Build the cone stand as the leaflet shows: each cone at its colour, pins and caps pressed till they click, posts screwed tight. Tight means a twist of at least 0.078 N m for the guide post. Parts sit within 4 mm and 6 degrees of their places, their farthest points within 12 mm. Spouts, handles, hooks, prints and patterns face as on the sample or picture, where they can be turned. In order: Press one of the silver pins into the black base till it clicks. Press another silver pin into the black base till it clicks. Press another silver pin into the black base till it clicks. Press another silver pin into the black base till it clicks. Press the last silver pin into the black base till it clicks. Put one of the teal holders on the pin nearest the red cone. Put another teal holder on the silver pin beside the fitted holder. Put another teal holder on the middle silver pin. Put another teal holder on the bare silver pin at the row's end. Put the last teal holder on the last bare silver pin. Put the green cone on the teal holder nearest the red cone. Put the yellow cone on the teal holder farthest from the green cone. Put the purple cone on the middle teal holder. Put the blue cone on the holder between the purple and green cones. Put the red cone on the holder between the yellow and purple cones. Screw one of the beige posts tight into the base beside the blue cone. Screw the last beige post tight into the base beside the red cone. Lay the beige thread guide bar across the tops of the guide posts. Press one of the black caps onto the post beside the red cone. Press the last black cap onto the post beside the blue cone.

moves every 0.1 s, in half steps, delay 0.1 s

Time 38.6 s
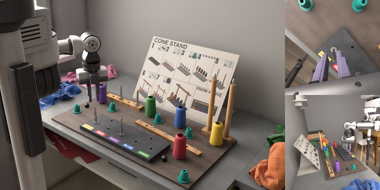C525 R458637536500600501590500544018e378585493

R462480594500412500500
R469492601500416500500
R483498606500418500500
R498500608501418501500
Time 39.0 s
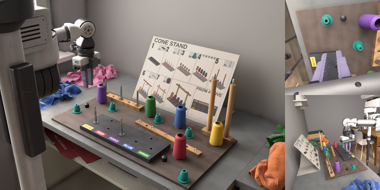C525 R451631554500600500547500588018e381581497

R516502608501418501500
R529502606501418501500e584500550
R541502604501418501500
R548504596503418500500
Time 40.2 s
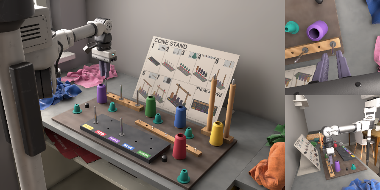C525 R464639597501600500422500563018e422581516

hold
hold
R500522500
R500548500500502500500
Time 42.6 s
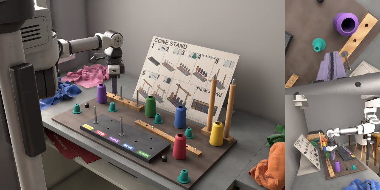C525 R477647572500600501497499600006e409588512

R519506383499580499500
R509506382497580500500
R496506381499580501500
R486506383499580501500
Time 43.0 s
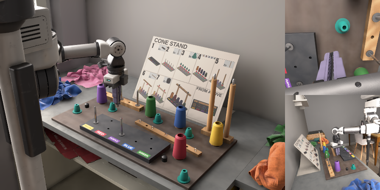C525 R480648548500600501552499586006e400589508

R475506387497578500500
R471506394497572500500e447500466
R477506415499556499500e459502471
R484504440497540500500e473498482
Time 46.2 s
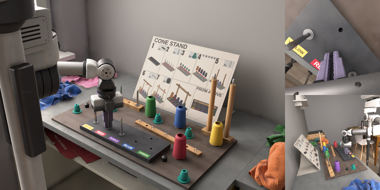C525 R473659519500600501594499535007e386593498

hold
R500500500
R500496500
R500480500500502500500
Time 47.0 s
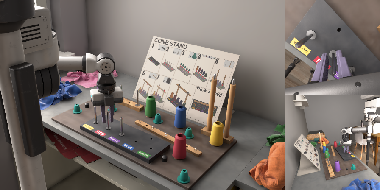C525 R473653521500600501595499530018e385588498

R473476599499534499500
R481484609500534500500
R491484610500534500500
R505482609500534500500
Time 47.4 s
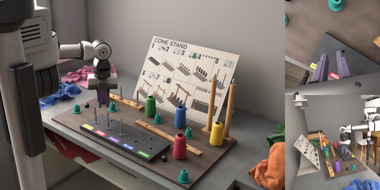C525 R468647541501600500600499508018e386583500

R516482611501534501500
R530484607501536501500
R541484604501536501500
R552484598501534499500
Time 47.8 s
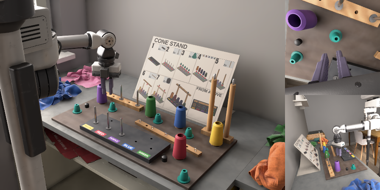C525 R471643563500600500599500483018e399579508

R556484587501530499500
R548488567503524500500
R535492545503516500500
R518498524501508501500
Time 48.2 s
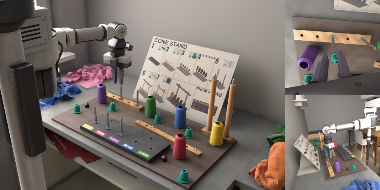C525 R481640581501600500593499462018e418577516

hold
hold
hold
hold
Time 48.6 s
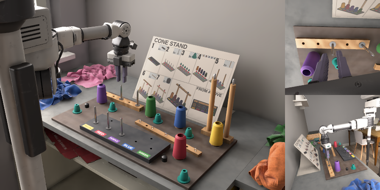C525 R483639584500600500591500459018e422577517

hold
R500522500
R500548500
R500574500
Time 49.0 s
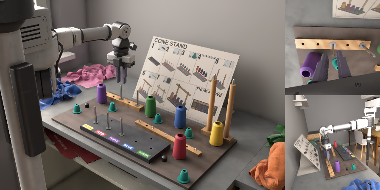C525 R483642584500600500591500459018e422577517

R500584500
R501572499
R501550499
R500524500
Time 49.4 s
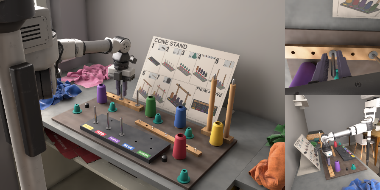C525 R483657584500600500591500459018e424585516

hold
hold
R500500500501500499481
hold
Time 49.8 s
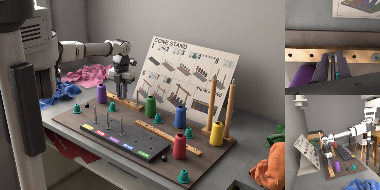C525 R483659584500600500591500459018e425587516

hold
hold
hold
hold
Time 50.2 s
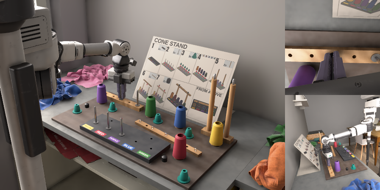C525 R483659584501600501591499459006e424587516

R500496500
R500484500
R501470496e493490502
R504468477e480492498
R510476453
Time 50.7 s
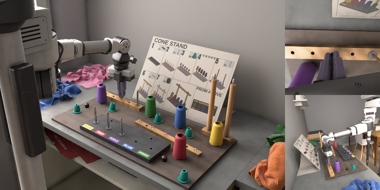C525 R484654582501600501591499459006e422585516

R514486427
R519492407
R521496395
R522496391
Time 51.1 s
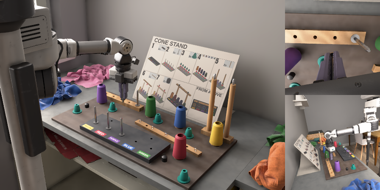C525 R487652567501600501591500459006e414584514

R524496392
R524496392
R522496394e483508493
R521496393e491510495
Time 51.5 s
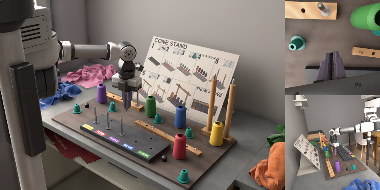C525 R491651545501600501591500459006e407584512

R522496394e496512496
R522496394
R522498394
R522498394
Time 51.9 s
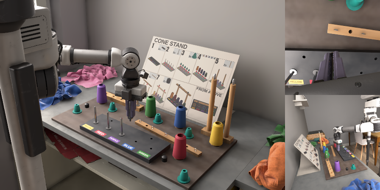C525 R496651523501600501591500459006e406586511

R522496397
R520496403
R515496423
R510498447
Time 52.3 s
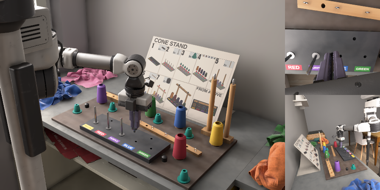C525 R500650501501600501591500459006e410587512

R506500476
R502500491
hold
hold
R500516500e500514497
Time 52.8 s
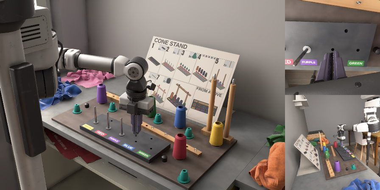C525 R501650497501600501591500459006e412587513

R500530500e501522496
R500532500
R500524503
R500520500
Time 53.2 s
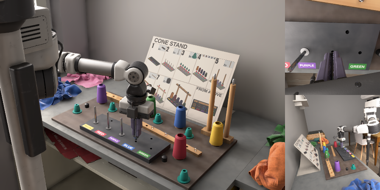C525 R501655497501600501591500459006e412590512

R500518500
hold
hold
R500510500
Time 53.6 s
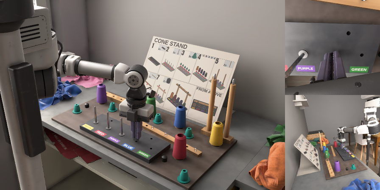C525 R501657497501600501591499459006e412591512

hold
R500512500
R500520500
R500528500
R500532500
R500538500
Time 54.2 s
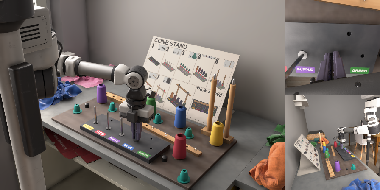C525 R501658497501600501591499459006e412591512

R500538500499500501500
hold
hold
R500516500
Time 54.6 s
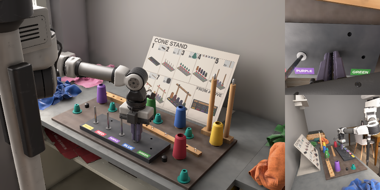C525 R501659498501600501591500459006e412592512

R500504500499500501512
R500502500
hold
hold
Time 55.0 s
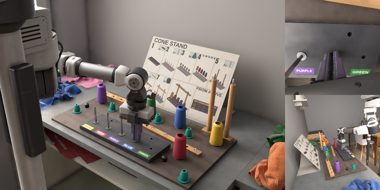C525 R501659498500600501591500459006e412592512

hold
hold
R499496499
R499480499e497496500
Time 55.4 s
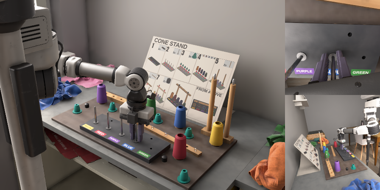C525 R501659498500600500591500459018e412592512

R500460500e496488502
R501432501e498472506
R500408503e499458507
R501398511
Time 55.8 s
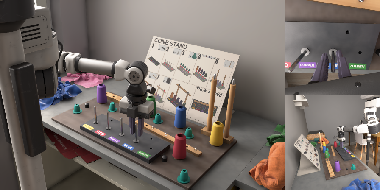C525 R501651497500600500591500459018e412589513

R500400527
R500414554
R500432578
R500462596
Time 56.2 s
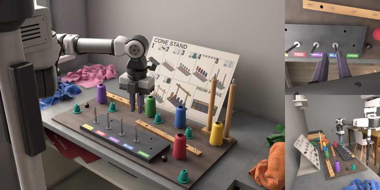C525 R501631503500600501591500459018e411578514

R500488605
R502510609
R502524609e513516504
R502530606
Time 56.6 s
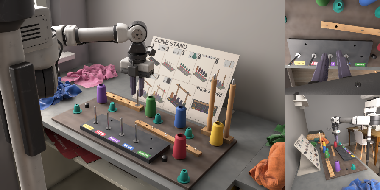C525 R501626524500600500591500459018e411575514

R500532605
R502534606
R502534606
R502532603
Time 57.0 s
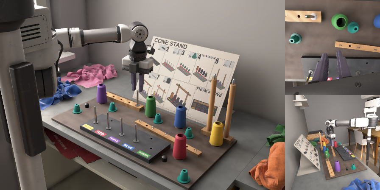C525 R501632546500600500591500459018e416578515

R501530598
R500524578
R502518552
R500510527
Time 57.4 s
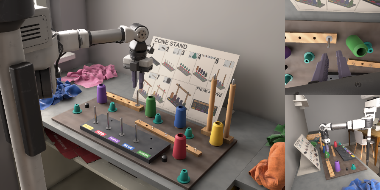C525 R501638565500600499591499459018e425579517

hold
hold
hold
R503524500
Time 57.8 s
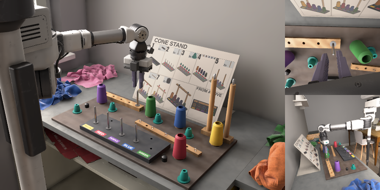C525 R501639569500600500591500459018e427579517

R503548500
R500574500
R499582499
R500572500
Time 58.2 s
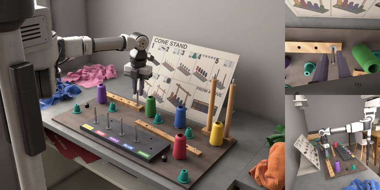C525 R502650569500600500591500459018e428583517

R500550500
R500524500
R500508500
hold
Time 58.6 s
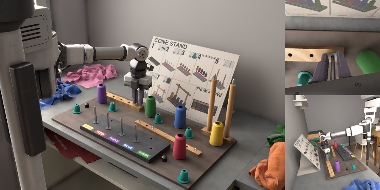C525 R502659569500600500591500459018e429589516

R500500500500500500481
hold
hold
hold
hold
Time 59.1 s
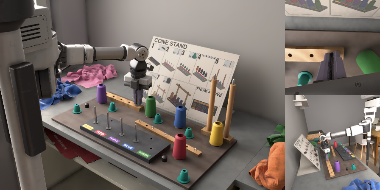C525 R502659569500600500591500459007e429589516

hold
R500498500
R500484500
R500466497
R501444490e486482501
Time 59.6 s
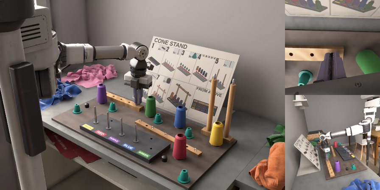C525 R502657569500600500591500459006e429588516

R503432479
R507436453
R511448424
R514470403
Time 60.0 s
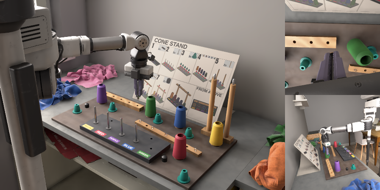C525 R503644562500600501591500459006e425583517

R517488394
R518504390
R518510390
R518512390
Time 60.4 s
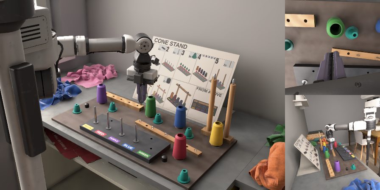C525 R506642540500600501591500459006e419582516

R518512390e500520497
R518512390
R516512391
R516512391
